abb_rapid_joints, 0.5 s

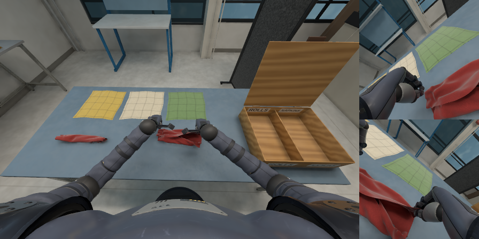R joints 17 26 -47 109 -1 -75 53, 491 -111 82, 7 0 -100, 100 -1 7, 0, tips 14 42 125, 21 52 126, 3 51 126, -12 47 122, -28 49 109. L joints 16 22 -39 105 0 -71 43, 520 123 82, 7 0 -100, -100 1 -7, 0, tips 15 -45 124, 21 -54 126, 4 -50 125, -13 -51 122, -28 -53 109. Torso joints 834. Base. Head 0 54. Camera 123 0 715, 58 0 -81, 0 -100 0
T_ROB_R: MoveAbsJ [17.1,26.2,-46.7,109.5,-1.1,-74.8,53.0], vmax, fine, tool0;
T_ROB_R: g_MoveTo 0.0;
T_ROB_R: Set_thumb [14.5,41.5,125.5];
T_ROB_R: Set_index [21.4,51.8,126.1];
T_ROB_R: Set_middle [2.8,50.5,126.0];
T_ROB_R: Set_ring [-12.2,47.2,121.6];
T_ROB_R: Set_little [-27.9,49.1,109.2];
T_ROB_L: MoveAbsJ [15.6,22.3,-38.7,105.2,0.1,-71.5,43.3], vmax, fine, tool0;
T_ROB_L: g_MoveTo 0.0;
T_ROB_L: Set_thumb [14.7,-45.2,123.9];
T_ROB_L: Set_index [20.9,-53.7,125.7];
T_ROB_L: Set_middle [3.6,-49.9,125.0];
T_ROB_L: Set_ring [-12.5,-50.8,121.8];
T_ROB_L: Set_little [-28.0,-53.2,109.5];
Set_torso [833.9];
Set_base [0.0,0.0,0.0];
Set_head [0.0,54.3];

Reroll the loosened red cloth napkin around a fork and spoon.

T_ROB_R: g_MoveTo 0.2;
T_ROB_R: Set_thumb [16.0,58.6,119.5];
T_ROB_R: Set_index [20.3,41.3,122.5];
T_ROB_R: Set_middle [4.0,45.1,123.6];
T_ROB_R: Set_ring [-12.2,47.1,121.6];
T_ROB_R: Set_little [-27.8,49.1,109.2];
T_ROB_L: MoveAbsJ [14.3,23.4,-38.3,104.2,1.1,-69.8,43.1], vmax, fine, tool0;
T_ROB_L: g_MoveTo 3.4;
T_ROB_L: Set_thumb [14.7,-34.0,123.9];
T_ROB_L: Set_index [21.1,-61.7,125.7];
T_ROB_L: Set_middle [3.8,-58.0,125.0];
T_ROB_L: Set_ring [-12.5,-62.0,121.8];
T_ROB_L: Set_little [-28.0,-62.2,109.5];
Set_base [0.1,0.0,0.0];
Set_head [-0.1,54.3];
